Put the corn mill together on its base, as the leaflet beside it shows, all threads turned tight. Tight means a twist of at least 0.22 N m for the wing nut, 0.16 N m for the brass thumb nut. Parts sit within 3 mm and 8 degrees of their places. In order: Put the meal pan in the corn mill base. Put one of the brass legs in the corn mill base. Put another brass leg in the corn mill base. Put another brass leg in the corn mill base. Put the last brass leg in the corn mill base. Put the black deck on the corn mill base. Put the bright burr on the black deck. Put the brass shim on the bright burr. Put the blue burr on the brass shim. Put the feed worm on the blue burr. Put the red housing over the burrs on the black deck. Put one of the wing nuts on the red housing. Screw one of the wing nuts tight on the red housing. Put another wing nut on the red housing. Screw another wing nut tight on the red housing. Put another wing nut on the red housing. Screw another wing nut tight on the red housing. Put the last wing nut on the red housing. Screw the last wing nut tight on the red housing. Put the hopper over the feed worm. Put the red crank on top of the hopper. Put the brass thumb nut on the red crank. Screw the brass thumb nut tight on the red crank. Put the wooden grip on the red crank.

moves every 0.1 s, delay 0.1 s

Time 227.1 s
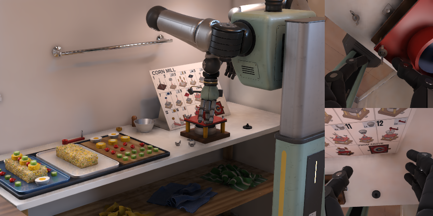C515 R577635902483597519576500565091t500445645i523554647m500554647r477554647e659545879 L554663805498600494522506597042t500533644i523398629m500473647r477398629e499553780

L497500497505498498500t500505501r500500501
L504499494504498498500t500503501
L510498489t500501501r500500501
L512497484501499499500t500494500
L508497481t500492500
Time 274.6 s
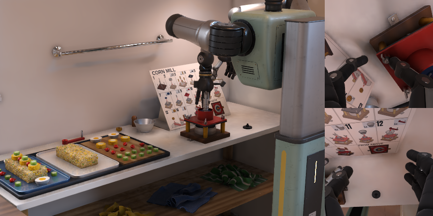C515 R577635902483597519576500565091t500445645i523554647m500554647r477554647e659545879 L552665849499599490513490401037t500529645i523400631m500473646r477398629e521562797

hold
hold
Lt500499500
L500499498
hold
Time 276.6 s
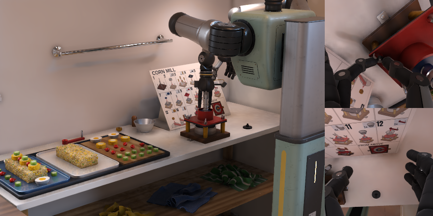C515 R577635902483597519576500565091t500445645i523554647m500554647r477554647e659545879 L553664846498599485495485401007t500515644i523409639m500490644r477409638e523560798

L499500498499518497500t500493498m500507498
L499500498499518497500t500492497m500508497r500503502
L499500498500518497500t500492497m500510496r500503502
L499500498500518497500t500491497i500501500m500511496r500504502
L499500498499519498500t500490496i500501501m500512495r500505503
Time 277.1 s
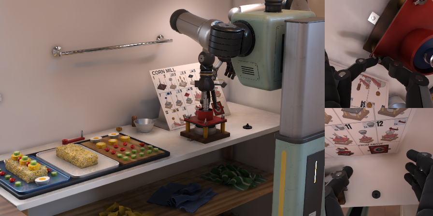C515 R577635902483597519576500565091t500445645i523554647m500554647r477554647e659545879 L553664846498599485461485409007t500515644i523408638m500490644r477415641e524557798

L499501498499518498500i500502501m500513495r500505503
L499501499500514498500i500505503m500512495r500504502
L499501498500509498500t500492497i500504502
L499501498499507499500i500504502m500511496r500502501
L499501499499507499500i500504502
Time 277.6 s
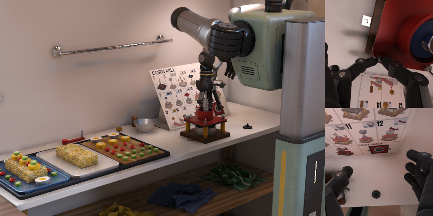C515 R577635902483597519576500565091t500445645i523554647m500554647r477554647e659545879 L553664846498599485438487423007t500514644i523413641m500490644r477421644e525555798

L500499499501498500500i500505503m500511496
Li500505502
hold
hold
Li500502501
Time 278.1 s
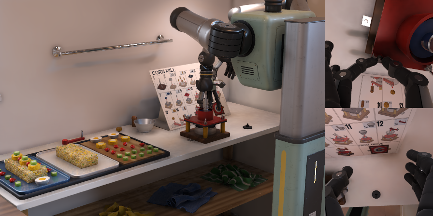C515 R577635902483597519576500565091t500445645i523554647m500554647r477554647e659546879 L553664846499599486438488423006t500514644i523420644m500490644r477422645e524555798

L499499499500495501500t500496499i500501501m500506498
L499499499501485501500t500499500i500499500m500501500
L496493498501482501500t500501500m500499500
L491482495501489501500m500498500
L483475491501496501500t500502500m500498500
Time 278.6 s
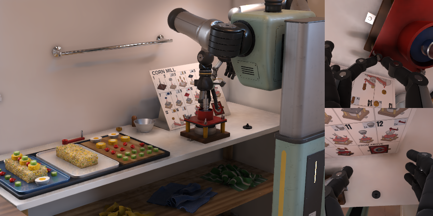C515 R577635902483597519576500565091t500445645i523554647m500554647r477554647e659546879 L552662846500599486454488412007t500515644i523420644m500490645r477422645e522556797

L469475485501497500500t500506500i500489494m500493501r500488494
L459478481502497500500i500484490m500492502r500484491e467481475
L453480479502496500500t500505501i500483489r500485491e466481471
L453482478502496500500i500489492m500496501r500488491
L453486479503495500500i500492494r500490492
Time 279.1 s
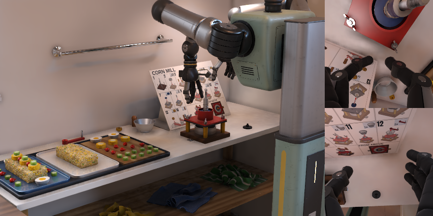C515 R577634902483597519576500565091t500445645i523554647m500554647r477554647e659546879 L532650837500599490459491409021t500520645i523404634m500482646r477407637e506546785

L452490479503495501500
L452494478502495501500m500499500e475495469
L452497478502495500500i500498498r500498498e477496468
L452501478503495500500e478500468
L451503478503495500500r500499499e480503469
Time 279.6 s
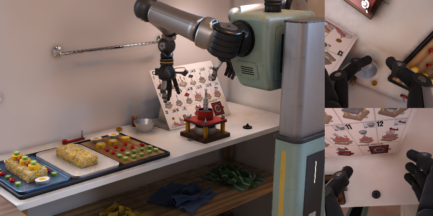C515 R577635902483597519576500565091t500445645i523554647m500554647r477554647e660546879 L506646826500600495468495405023t500521645i523399631m500480646r477398630e490542766

L452505479502495500500i500497497e484505473
L453507480502495501500e486507475
L457508481502496501500e489506479
L464507483
L473505487501499500500
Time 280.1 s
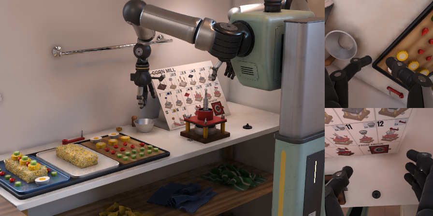C515 R577635902483597519576500565091t500445645i523554647m500554647r477554647e660546879 L480650815500600499476499403023t500521645i523399631m500480646r477398629e481544750

L484503492501499500500
L493501496
hold
hold
hold
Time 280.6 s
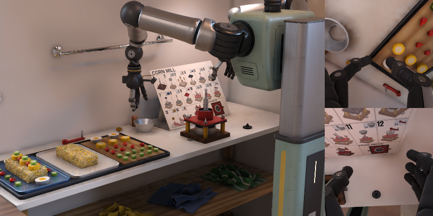C515 R577635902483597519576500565091t500445645i523554647m500554647r477554647e660546879 L474651813500600500477500403023t500521645i523399631m500480646r477398629e479546745

hold
Lt500503501i500498498m500498501r500501501
Lt500514504i500504503m500486504r500507506
Lt500529505i500511508m500472504r500517512
Lt500543502i500518512m500456501r500524515
Lt500541497i500520510m500459496r500522512
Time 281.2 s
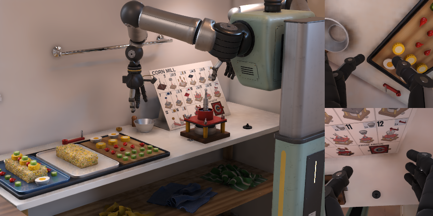C515 R577635902483597519576500565091t500445645i523554647m500554647r477554647e660546879 L474651813500600500477500403060t500538650i523410639m500461651r477408637e479546746

Lt500528495
Lt500517495
Lr500502501
hold
L502502504t500499499i500503500m500503500r500504500
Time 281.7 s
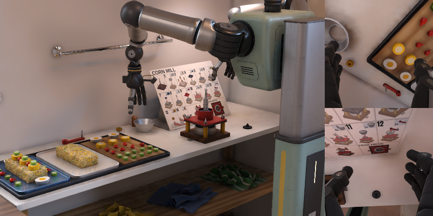C515 R577635902483597519576500565091t500445645i523554647m500554647r477554647e660546879 L474651813500600500477500403126t500574646i523426647m500427646r477426647e479546746

L504507514t500496499i500505500m500505500r500505500
L507513525r500505500
L509518534t500499500i500501500m500501500r500501500
L511520539t500495502i500502501m500503501r500503501
L511520540t500499500i500499500m500501500r500499500
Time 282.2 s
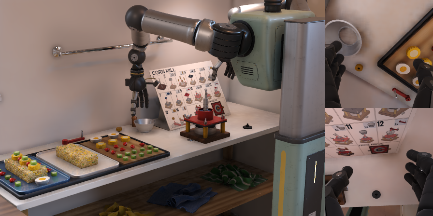C515 R577635902483597519576500565091t500445645i523554647m500554647r477554647e660546879 L477658825500600499477499403122t500571645i523431647m500432647r477431647e483550756

L511519538t500496501i500502500m500503500r500502500
L510517534t500492502i500505501m500504501r500505501
L507513526t500501499i500499499m500498499r500500499
L505509518i500499499
L503505511t500505498i500498499m500497499r500497499
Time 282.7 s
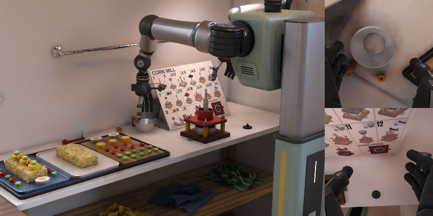C515 R577635902483597519576500565091t500445645i523554647m500554647r477554647e660546879 L482668844500600499477499403114t500566646i523433647m500434647r477434647e494561776

L501503505
L500501501
hold
hold
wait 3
L500499497
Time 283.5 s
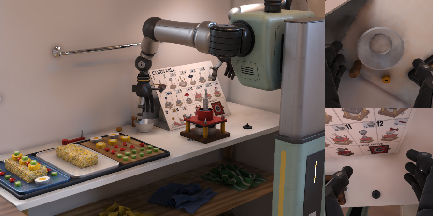C515 R577635902483597519576500565091t500445645i523554647m500554647r477554647e660546879 L482669847500600500477500403120t500570645i523432647m500432646r477432646e497563780

hold
hold
hold
L500513497t500496500i500503500m500504500r500504500
L500526496t500494500i500505500m500506500r500506500
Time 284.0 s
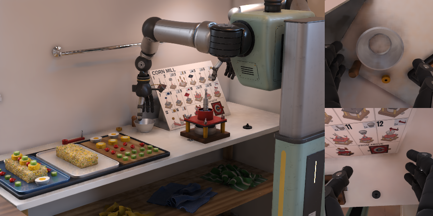C515 R577635902483597519576500565091t500445645i523554647m500554647r477554647e660546879 L482669847500600500477500403119t500569645i523433647m500432646r477432646e497563780

L501528497i500505500m500506500
L500520498t500497500i500505500m500505500r500505500
L500510498t500498500i500505500m500505500r500505500
Lt500498500i500505500m500506500r500505500
L501499498t500497500i500505500m500506500r500505500
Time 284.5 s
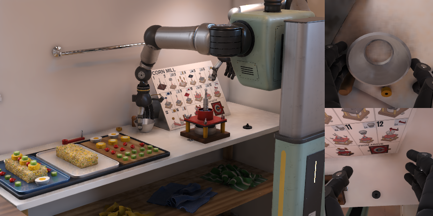C515 R577635902483597519576500565091t500445645i523554647m500554647r477554647e660546879 L482681846500600500477500403104t500563645i523441647m500441646r477441646e499571781

Lt500497500i500505500m500506500r500505500
Lt500496500i500505500m500506500r500506500
Lt500496500i500505500m500506500r500506500
Lt500496500i500505500m500506500r500506500
Lt500496499i500505500m500506500r500506500
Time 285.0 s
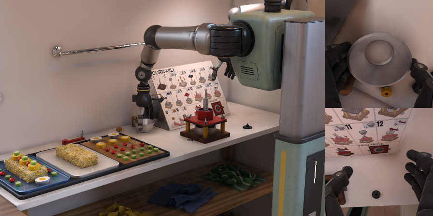C515 R577635902483597519576500565091t500445645i523554647m500554647r477554647e660546879 L482681846500600500477500403091t500559645i523448647m500450646r477449646e499571781

Lt500500499i500505500m500501500r500506500
Lt500501500i500505500r500506500
Li500505500r500505500
Li500505500r500505500
Li500505500r500505500
Li500505500r500501500
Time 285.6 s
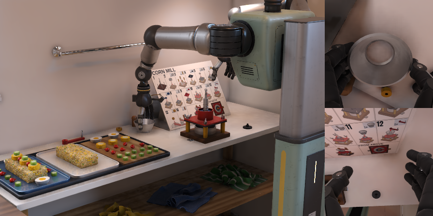C515 R577635902483597519576500565091t500445645i523554647m500554647r477554647e660546879 L482681846500600500477500403092t500560645i523456647m500450646r477458646e499571781

Lt500489500i500501500m500503500r500502500
Lt500482501i500504500m500506501r500505500
Lt500476500i500508500m500510501r500509500
Li500511499m500512500r500510499
Lt500481500m500513500r500511499
Li500512499
hold
L500497498
L502485494
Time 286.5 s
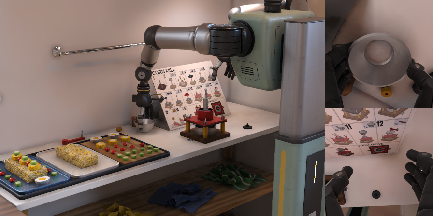C515 R577635902483597519576500565091t500445645i523554647m500554647r477554647e660546879 L482681846500600500477500403086t500554645i523456647m500450647r477458647e499571781

L504474487
L507472472500499500500
L512476458
L517477454
L522476457
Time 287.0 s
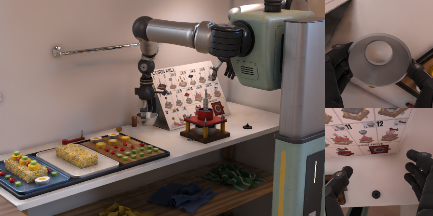C515 R577635902483597519576500565091t500445645i523554647m500554647r477554647e660546879 L487669832499600500478500402086t500554645i523456647m500450647r477458647e488562769

L528472467e489481476
L534467477e496479486
L537464486499499500500e501480495
L538463493e505480502
L538463497e510474507
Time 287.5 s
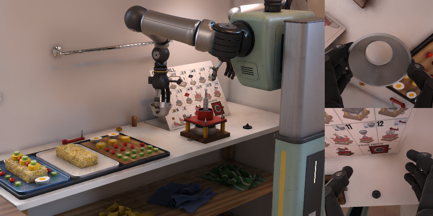C515 R577634902483597519576500565091t500445645i523554647m500554647r477554647e660546879 L504652819499600500479500402086t500554645i523456647m500450647r477458647e482551755

L538463499e515469511
L539462501e516472512
L539463503e518471512
L539463503500499499500e522468512
L539466503e522474512
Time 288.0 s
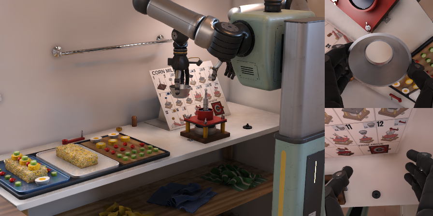C515 R577635902483597519576500565091t500445645i523554647m500554647r477554647e660545879 L527630821499600500480500402086t500554645i523456647m500450647r477458647e492531761

L543472505e522483517
L545482507e523491523
L543497509e524499528
L537510510
L522518506
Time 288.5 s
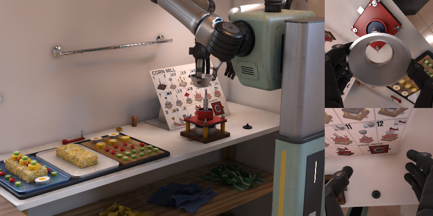C515 R577635902483597519576500565091t500445645i523554647m500554647r477554647e660546879 L549624826500600500480500402086t500554645i523456647m500450647r477458647e504527773

L507521500
L499520498
L498517497500500500500
L499513498
L501507499
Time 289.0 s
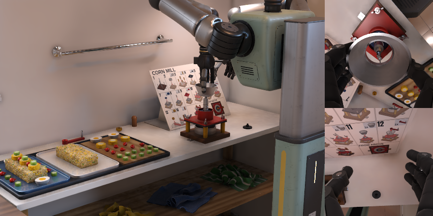C515 R577635902483597519576500565091t500445645i523554647m500554647r477554647e659545879 L551634826500600499480499402086t500554645i523456647m500450647r477458647e504532777

L501503499
hold
hold
hold
L500508498501500501500
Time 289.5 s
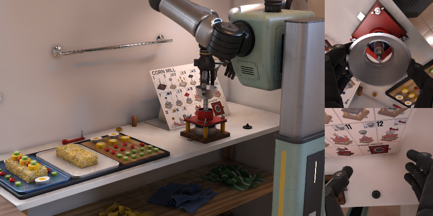C515 R577635902483597519576500565091t500445645i523554647m500554647r477554647e660546879 L551635826500600500480500402086t500554645i523456647m500450647r477458647e504534777

L500517498501500503500
L500521498502500505500
L500521499503500505500e509508511
L501518498502501504500
L500513498501500503500
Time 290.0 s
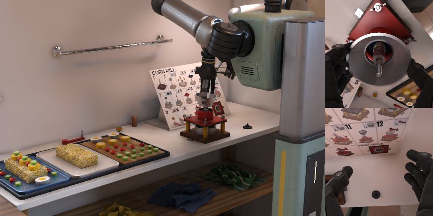C515 R577635902483597519576500565091t500445645i523554647m500554647r477554647e660546879 L551645826493600502479501402086t500554645i523456647m500450647r477458647e506538782

L500510498
L500506498501500500500
L502503498
L503501498
L502500498499500497500
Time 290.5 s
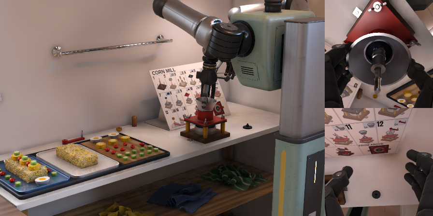C515 R577635902483597519576500565091t500445645i523554647m500554647r477554647e660546879 L552650826491600503479502402086t500554645i523456647m500450647r477458647e508541784

L499500499499500495500
L496502499499500493500
L495503499499500493500
hold
L499499499500500499500
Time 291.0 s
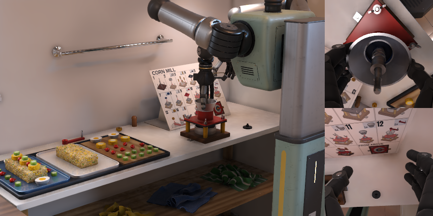C515 R577635902483597519576500565091t500445645i523554647m500554647r477554647e660546879 L551651826501600501480502402086t500554645i523456647m500450647r477458646e503544781

hold
hold
hold
hold
hold
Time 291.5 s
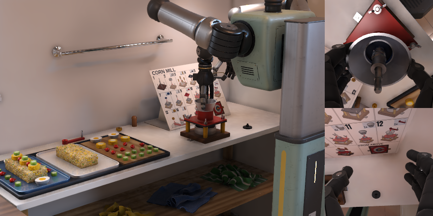C515 R577635902483597519576500565091t500445645i523554647m500554647r477554647e660546879 L551651826501600501480502402086t500554645i523456647m500450647r477458646e502544780

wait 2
L500500499t500491501i500506500m500506500r500506500
Lt500499500i500500501m500500501r500500501
Lt500501500i500499500m500499500r500499500
hold
Lt500501500i500500499m500500499r500499500
L500499498i500499500m500499500r500499500
Lt500504500i500495500m500495500r500495500
Lt500507500i500487500m500491500r500487499
Lt500509500i500486499m500490500r500483499
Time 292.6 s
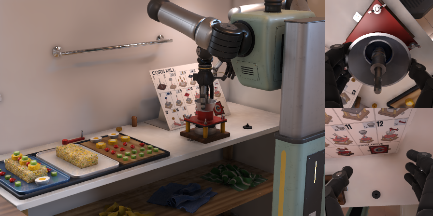C515 R577635902483597519576500565091t500445645i523554647m500554647r477554647e660546879 L551651826501600501480501402093t500557644i523452647m500447646r477454647e502544780

Li500489500m500492500r500487500
Lt500502500i500495500m500497500
Lr500498500
Lm500501500
hold
hold
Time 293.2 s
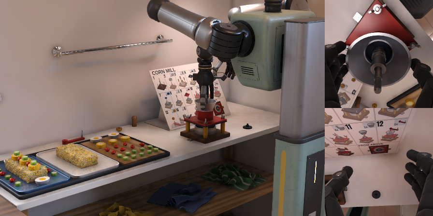C515 R577635902483597519576500565091t500445645i523554647m500554647r477554647e660546879 L551651826501600501480502402109t500564644i523438647m500438647r477438647e502544780

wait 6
L500498498
L498490498
L495477497
L483474494500501500500e492482484
L465483488500503501500e483485475
L452494484501505502500e477494470
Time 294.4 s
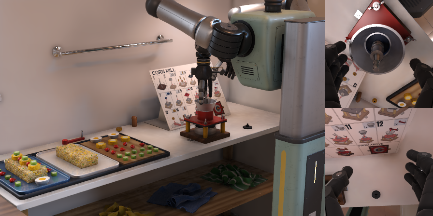C515 R577635902483597519576500565091t500445645i523554647m500554647r477554647e660546879 L547644825501600501479502402109t500564644i523438647m500438647r477438647e500539776

L447500484501507502500e476497468
L447503483502509503500e479498468
L449503482502511504500e480500467
L448503481502512504500e481501465
L449503481503513504500e483500464
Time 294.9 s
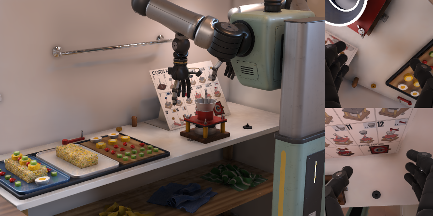C515 R577635902483597519576500565091t500445645i523554647m500554647r477554647e660546879 L519643817497600504464503407109t500564644i523438647m500438647r477438647e487536757

L449503481504513505500e485501463
L448503480504514505500e483510459
L449503481504514504500e483517457
L449505481505513504500e485522456
L448506481505513504500e487527454
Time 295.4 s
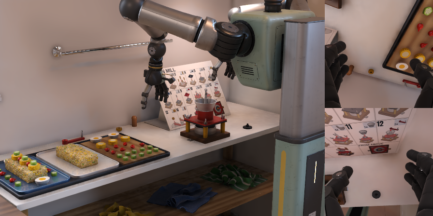C515 R577634902483597519576500565091t500445645i523554647m500554647r477554647e660545879 L491645807492599512442505419109t500564644i523438647m500438647r477438647e478540734

L448507481504512504500e491527459
L450507482504511504500e495522464
L454506483504509503500e498515471
L461506486503507502500e499512480
L472504490502505502500e499512488
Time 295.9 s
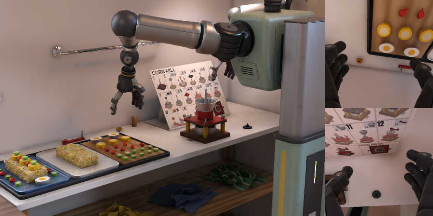C515 R577634902483597519576500565091t500445645i523554647m500554647r477554647e660546879 L463650796490597522425507434109t500564644i523438647m500438647r477438647e474552711

L483502493e500508493
L493501497e500503499
L499499499e499503502
Le499502502
hold
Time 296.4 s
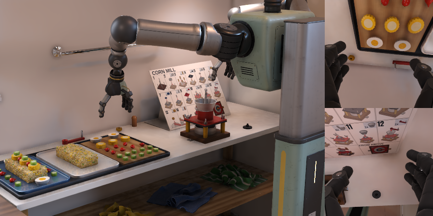C515 R577634902483597519576500565091t500445645i523554647m500554647r477554647e660545879 L454651794490596524422507437109t500564644i523438647m500438647r477438647e474555707

hold
hold
L502499500
L502499501
L502499502
